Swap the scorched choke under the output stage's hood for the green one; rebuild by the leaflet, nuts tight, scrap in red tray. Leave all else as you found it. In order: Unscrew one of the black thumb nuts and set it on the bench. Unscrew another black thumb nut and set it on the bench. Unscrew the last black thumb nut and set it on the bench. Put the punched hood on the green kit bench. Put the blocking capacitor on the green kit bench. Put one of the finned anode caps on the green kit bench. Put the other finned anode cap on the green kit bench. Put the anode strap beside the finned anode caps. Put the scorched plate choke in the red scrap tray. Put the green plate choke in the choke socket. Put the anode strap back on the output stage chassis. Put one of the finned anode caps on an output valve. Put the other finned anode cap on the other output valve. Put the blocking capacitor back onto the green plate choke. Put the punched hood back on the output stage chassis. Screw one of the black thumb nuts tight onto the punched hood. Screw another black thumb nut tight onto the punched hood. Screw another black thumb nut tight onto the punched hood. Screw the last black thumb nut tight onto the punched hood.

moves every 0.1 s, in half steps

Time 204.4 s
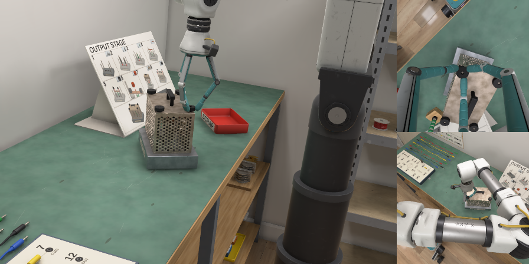C521 R501593547500600500400500495021t500483698i512509698m485511698e563497606

Rt500498500i502500500m499500500
R504498499500494500500t500498500i502500500m499500500
Rt500497500i502500500m499500499
Rt500497500i503500500m498501499
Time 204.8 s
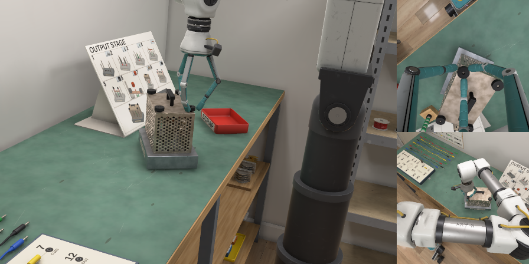C521 R501593547500600500401500490026t500480698i515510698m484512698e563497606

Ri503500500m498501500
Ri502500500m498501500
R500498497500524500500t500498501i503502501m498500501
R500498497500568500500t500497501i503502501m497500501
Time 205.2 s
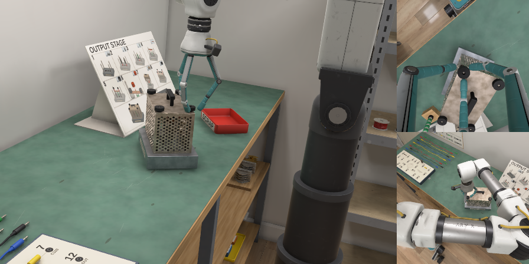C521 R502593547500600500400500496032t500478698i519511699m481513698e563497606

R500498497500608500500t500497501i504502501m497500501
R500498497500630500500t500497501
R502498496500636500500m498500501e508504501
R502496496500638500500
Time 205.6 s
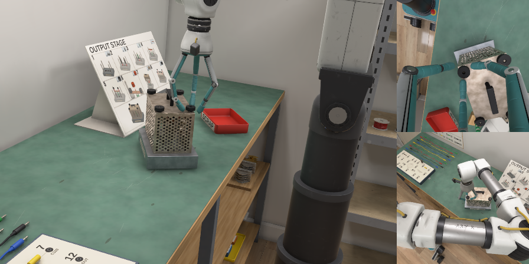C521 R501593547500600500423500564038t500474699i522512699m478513699e564499606

R502496496500638500500
R500498497502640499500
R502498499502640499500
R500498497500640500500
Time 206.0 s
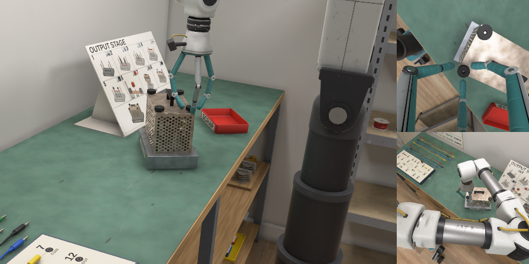C521 R501593547500600500494500600038t500474699i522512699m478513700e564500606

R503498497501638502500e511504501
R502498496501638502500
R502498496500638500500
R502498496500640500500
